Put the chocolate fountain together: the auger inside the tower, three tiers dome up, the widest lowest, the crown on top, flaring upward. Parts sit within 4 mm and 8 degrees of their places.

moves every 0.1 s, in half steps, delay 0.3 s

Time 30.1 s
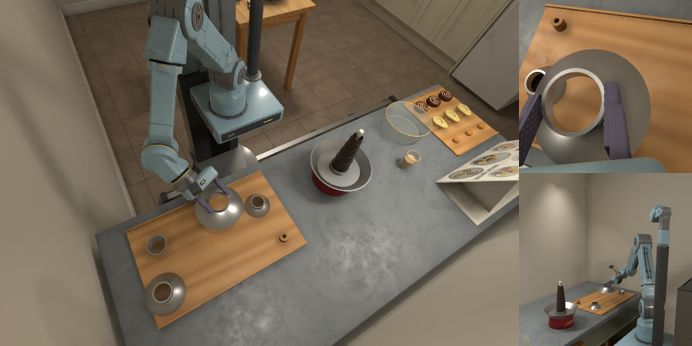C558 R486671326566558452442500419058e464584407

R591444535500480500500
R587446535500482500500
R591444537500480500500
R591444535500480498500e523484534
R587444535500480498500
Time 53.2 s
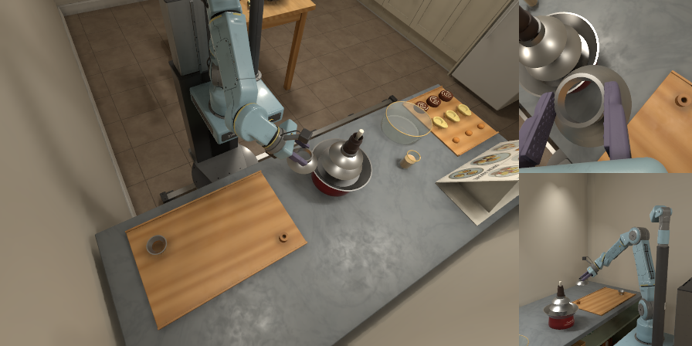C558 R545647351580558483479500402045e484572426

R597470540500482500500
R597486540500484500500e521506483
R593496540498484498500
R574504532500488498500
R551510521500492500500
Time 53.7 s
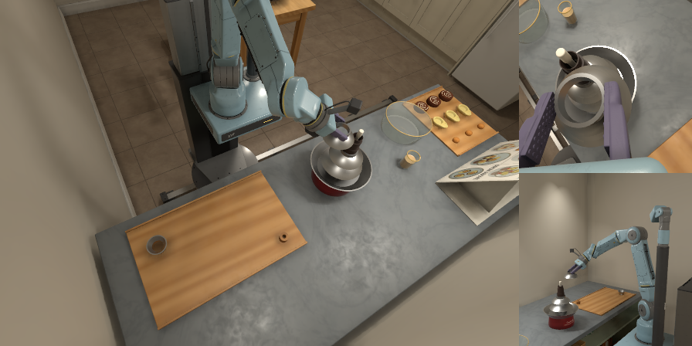C558 R570630362582558498497500400045e491571429

R525512510
R508510503500498500500
R500506502
hold
hold
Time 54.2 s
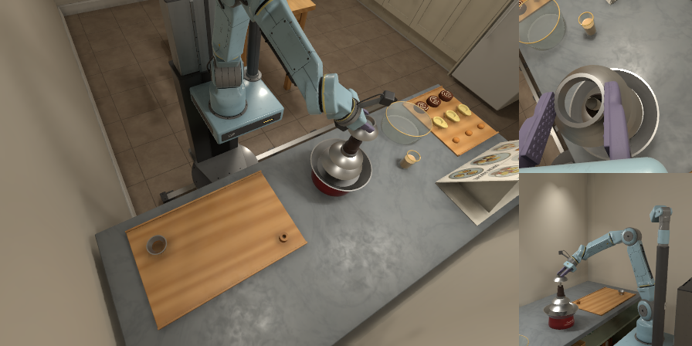C558 R587631370582558506507500400045e496573424

R500500500
R500502500
R500514500
R500528500
R500550500
R500566500
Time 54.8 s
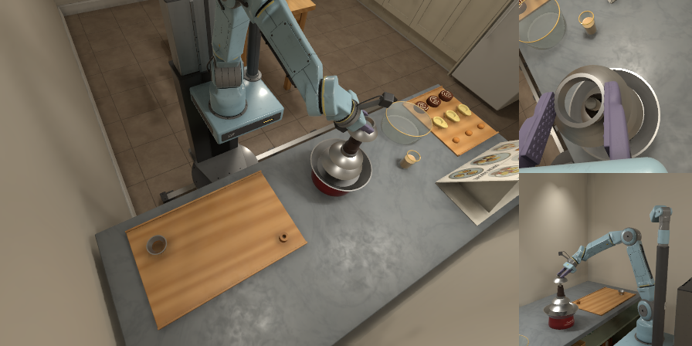C558 R588632370582557506507500400045e496573424

R498560500
R498544500
R500532502
R500530500
R500530500
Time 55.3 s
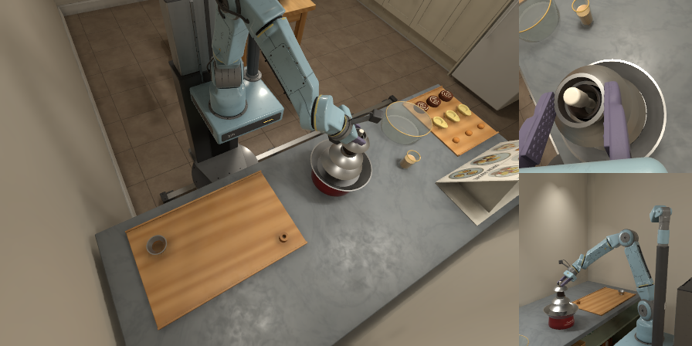C558 R588646370582557506507500400045e497576418

R500528500
R500522500
R500514500
hold
hold
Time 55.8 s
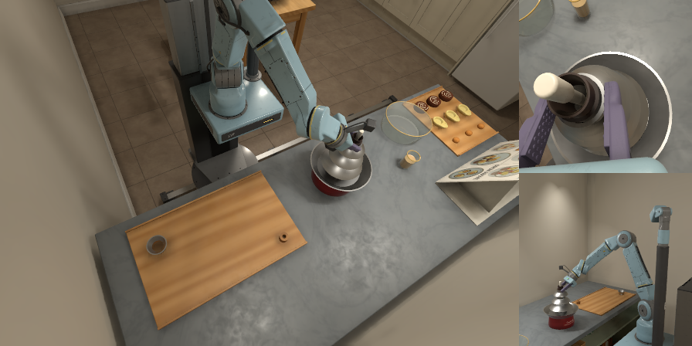C558 R588654370582557506507500400045e497579413

R500502500500500500514
hold
hold
hold
hold
hold
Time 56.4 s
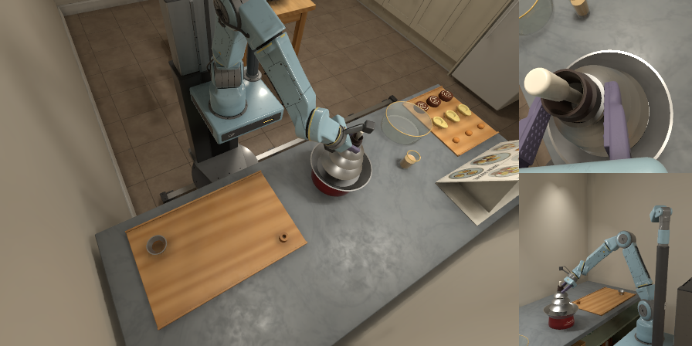C558 R588655370582557506507500400056e497579412

R490494496
R479488490500500500513
R458478487500502500500
R440474484500504500500
R421490473500510500500
R413512461500516500500
